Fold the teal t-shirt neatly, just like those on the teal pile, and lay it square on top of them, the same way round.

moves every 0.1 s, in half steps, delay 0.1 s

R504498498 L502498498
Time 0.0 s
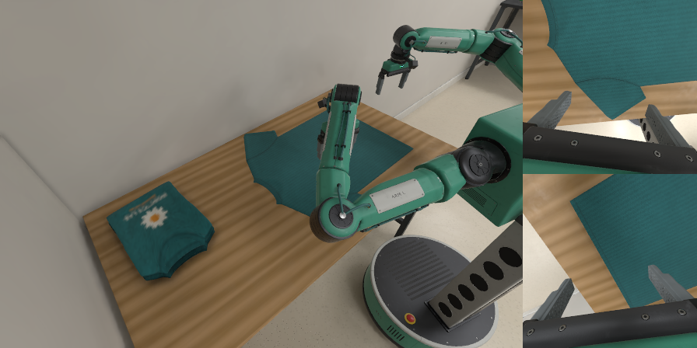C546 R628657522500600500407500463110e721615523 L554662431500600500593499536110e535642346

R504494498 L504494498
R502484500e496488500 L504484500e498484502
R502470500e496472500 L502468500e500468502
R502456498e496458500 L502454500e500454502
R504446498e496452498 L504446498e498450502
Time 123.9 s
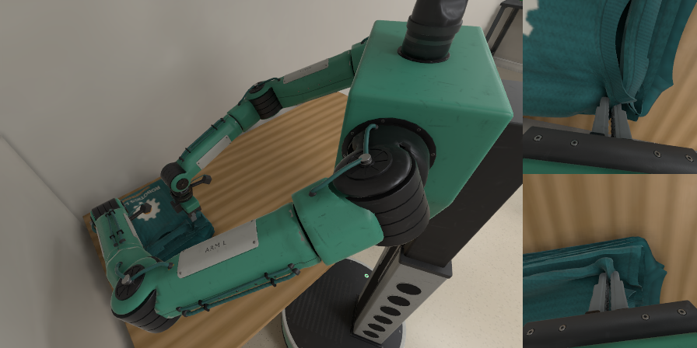C546 R425702393500600500568500427004e495617448 L387703358500600500568500426005e446616295

R502492502 L502492500
R504486502e494488500 L504484500
R506480500 L506480498
R508478497 L506480496
R512484495 L508482494
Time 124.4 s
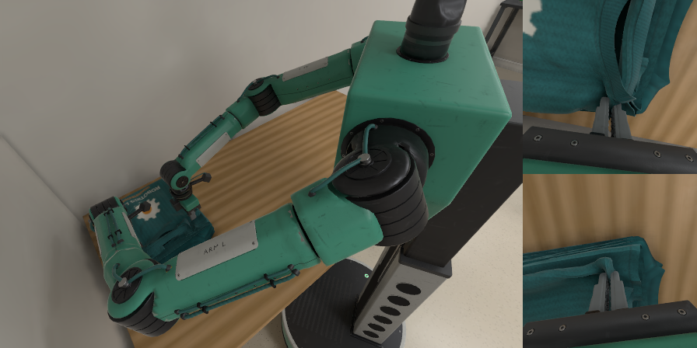C546 R425699393500600501568501427004e494615449 L387701358500600500568500426005e446615293

R514490495 L510488493
R516494493 L509494491
R517498491 L511498487
R519500491 L515498485
R523500488 L517500485
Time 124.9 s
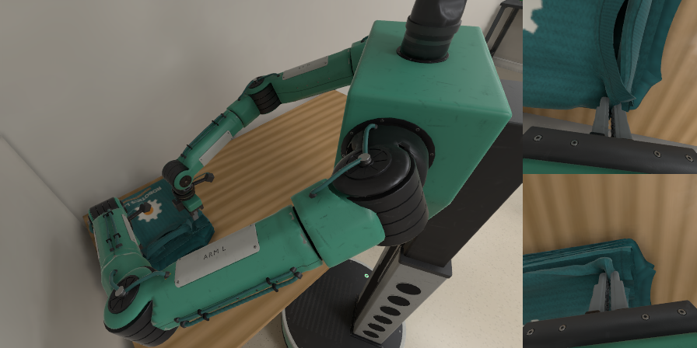C546 R428698391500600501568501427004e495615451 L389699355500600500568500426005e446614289

R523500488 L515500485
R519500491 L511500487
R514500495 L509498491
hold
L504498498
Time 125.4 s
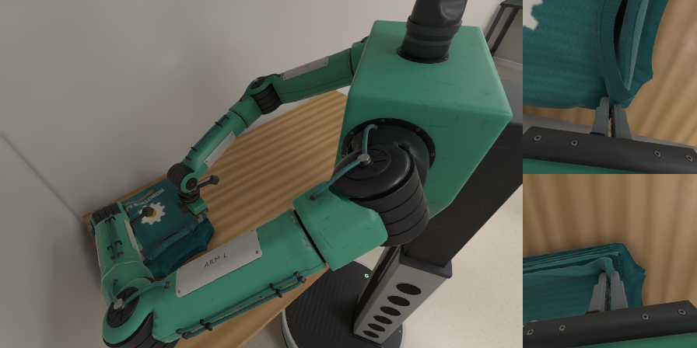C546 R432698389500600501568501427004e495615452 L392699352500600500568500426005e448614285

hold
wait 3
R504508500 L502508502
R504516500500500500514 L504516500500500500513
R508514496 L508514496
R510504493500500500519 L510504493500500500522
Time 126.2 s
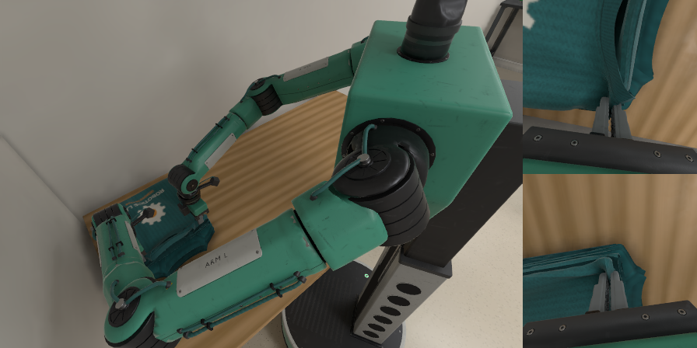C546 R432700389500600500568500427013e496617451 L392701352500600500568500427010e448615285

R513498489 L513498491
R515496489500500500514 L515496489500500502514
R515498489 L513496487
R513498489500500500512 L513498489500500500512
R513498489 L513498489
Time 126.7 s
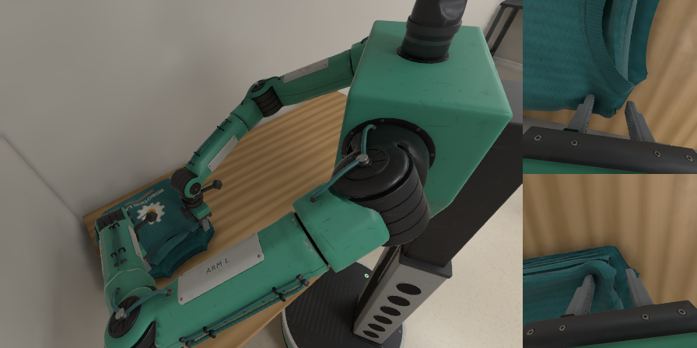C546 R435701386500600501568500427046e496617451 L394702349499600500568501427046e449615281

R511498491 L513498491
R508498494
R506498498
hold
hold
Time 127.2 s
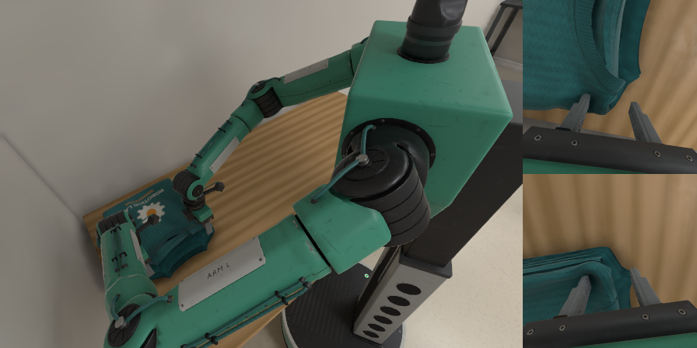C546 R437701384500600501568500427058e496618450 L396702347500600500568500427058e450615279

hold
hold
R506498496 L508498496
R511500491 L511500491
R517502485e498500494 L517502485e503492490
R521502483 L519502481e503494486
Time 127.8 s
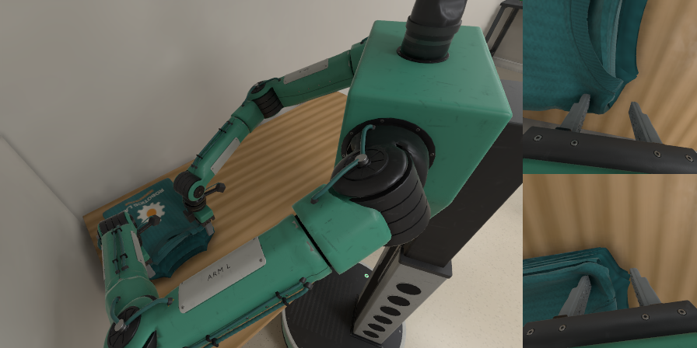C546 R438701383500600501568500427058e496618450 L397703346500600500568500427058e451615278

R523502479 L523502477
R525502476 L525504476
R525502476 L524502474
R525500478 L525500476
R525498478 L525496478
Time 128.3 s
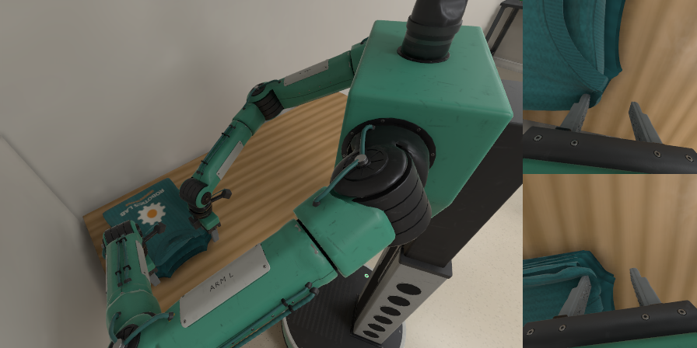C546 R443702377500600501568500426058e496619448 L403704340500600500568500427058e453613271

R523492481498500500504 L523490481500500500504
R519480485 L519480483
R517466489500500500510 L517466489500500500510
R514450495 L514450495
R510436503500500500512e489466519 L510436503498500500512
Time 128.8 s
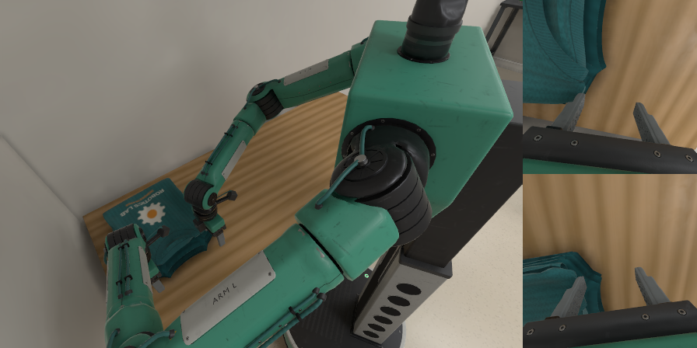C546 R448697372500600500568500427072e496619449 L408699335500600500568501427072e456611264

R503424514e488458525 L507426512
R497420520500500500510e490458527 L501420520500500498510
R493422522e494460526 L495420522
R492426525500500500507 L492426525500500500507
R493436522 L491436523
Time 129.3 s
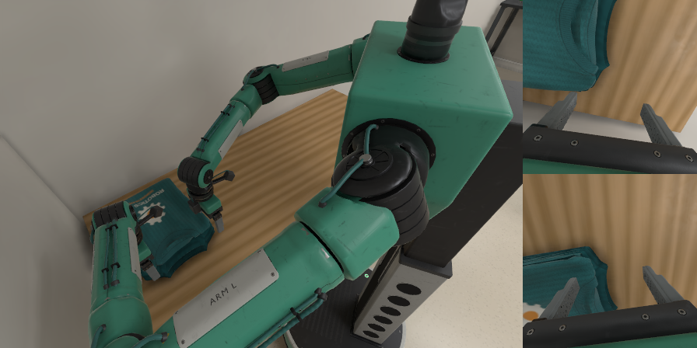C546 R447678376500600500568500427101e494609456 L407679339500600500568500427101e454604262

R493450520500500500503 L493448518500500500503
R497464514 L497462514
R499476508 L501478510
R500488504 L500488506
hold
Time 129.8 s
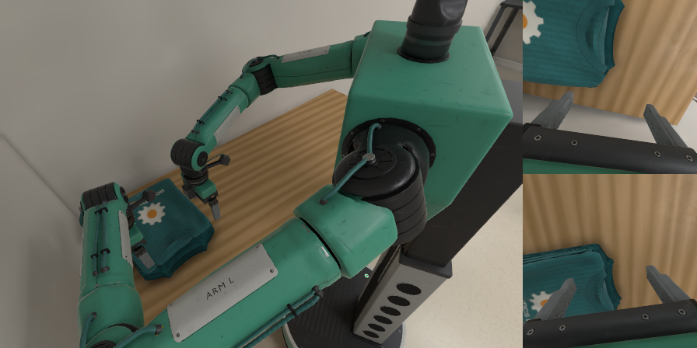C546 R446668380500600500568500427104e493603460 L405669343500600500568500427104e452601264

hold
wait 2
R512496505500500500506 L510494503500500500506
R523490509 L520490507
R541484515 L537482512
R555478521 L551476515e500490496
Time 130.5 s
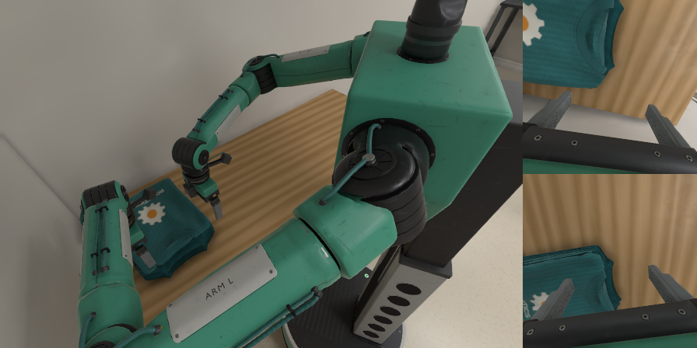C546 R447667381500600500568500427110e494602462 L407669344500600500568500427110e452601264

R568474526 L561470518
R574472527e519488547 L563470520
R576472527e519486545 L566470522
R574472527 L566470522498500500500
R574474527 L565470520
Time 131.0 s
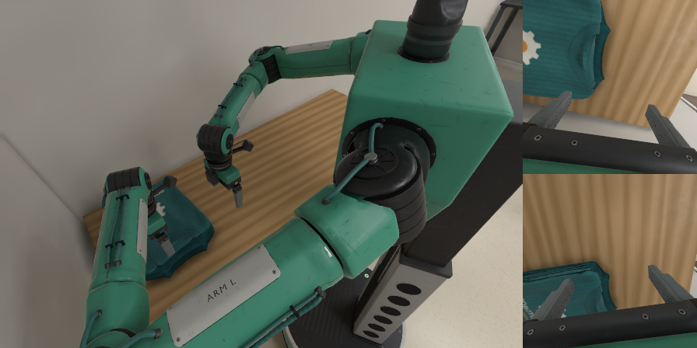C546 R464661387499600500568501427110e499600474 L422662349500600500568500427110e452599262

R574472527 L565470520
R570474526 L563470520
R564476522 L555474519
R547482517 L541480513
R531488512 L527488508500500500500
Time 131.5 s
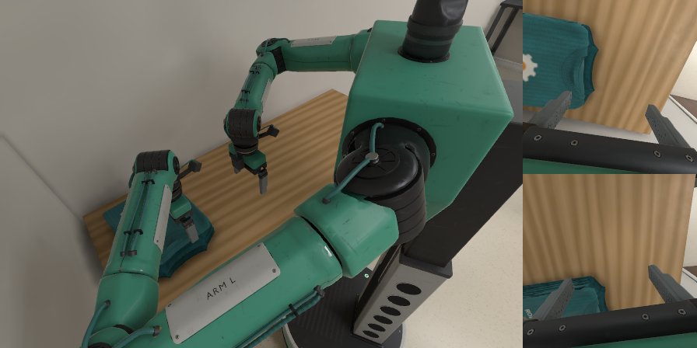C546 R482654393499600500568501427110e504598484 L437654354500600500568500427110e451598263

L514494505
hold
hold
hold
hold
